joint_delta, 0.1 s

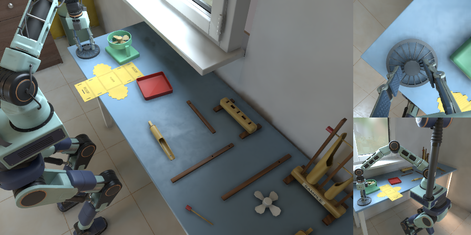R joints -29 55 32 80 -33 54 12, 421 440 759, 1 0 -100, 84 -54 1, 52. Torso joints 264. Base. Camera 57 -796 1632, 39 49 -78, 78 -62 0

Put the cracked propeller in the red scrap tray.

R501493502501502505499500
